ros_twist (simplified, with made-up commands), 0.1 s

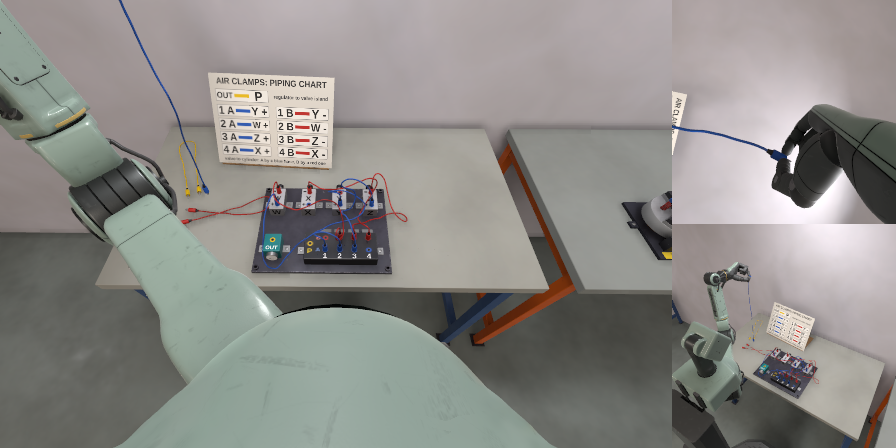R 692 326 720, 66 -64 -40, 75 61 26, 1, tips 23 41 129, 24 68 131, 8 54 76, -13 51 67. Base. Head 0 56. Camera 101 0 811, 56 0 -83, 0 -100 0

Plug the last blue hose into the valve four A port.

twist: {linear: {x: 0.000, y: 0.000, z: 0.000}, angular: {x: 0.00, y: 0.00, z: 0.00}}
gripper: {position: 0.000}
thumb: {thumb_x: 0.000, thumb_y: 0.000, thumb_z: 0.000}
index: {index_x: 0.000, index_y: 0.000, index_z: 0.000}
middle: {middle_x: 0.000, middle_y: 0.000, middle_z: 0.000}
ring: {ring_x: 0.000, ring_y: 0.000, ring_z: 0.000}
cmd_vel: {linear: {x: 0.000, y: 0.000}, angular: {z: 0.00}}
head: {pan: 0.00, tilt: 0.00}
